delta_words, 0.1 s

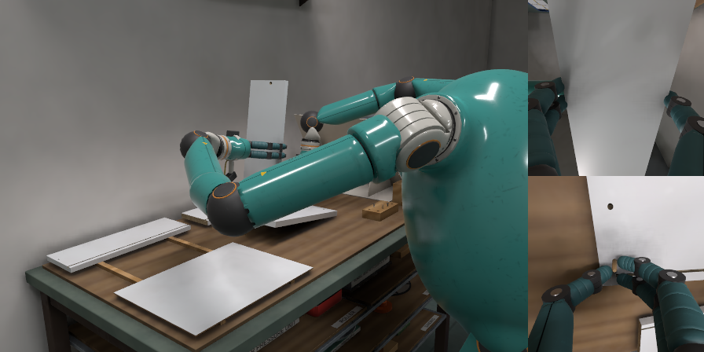R 119 423 1443, -10 99 -14, -65 -17 -74, 5, tips 0 -13 144, 12 10 146, -12 8 145. L -10 228 1244, 63 17 76, -77 -1 64, 110, tips 0 65 146, 12 -63 147, -12 -63 147. Base. Camera 480, -1 24 97, 100 3 0

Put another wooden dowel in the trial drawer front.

R right 0 tipaway 0 open 4t500499501i500504501m500505501 L up 1 tipaway 0 close 15t500461500i500535501m500533501 B500500500
